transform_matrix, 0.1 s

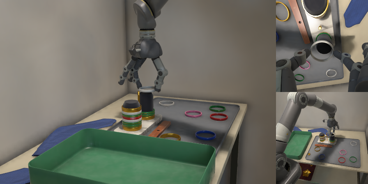R 708 -69 155, 0 0 -100, 100 -1 0, 64, tips 0 -45 176, 30 110 168, 0 43 178, -30 111 167. Camera -20 888 433, 61 -75 -25, -78 -63 -2
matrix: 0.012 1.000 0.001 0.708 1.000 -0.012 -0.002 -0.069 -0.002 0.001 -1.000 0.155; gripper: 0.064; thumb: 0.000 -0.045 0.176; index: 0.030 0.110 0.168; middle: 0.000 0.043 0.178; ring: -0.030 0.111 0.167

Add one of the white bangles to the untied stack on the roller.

matrix: 0.013 1.000 0.007 0.714 1.000 -0.013 0.000 -0.062 0.000 0.007 -1.000 0.152; gripper: 0.049; thumb: 0.000 -0.041 0.175; middle: 0.000 0.039 0.177
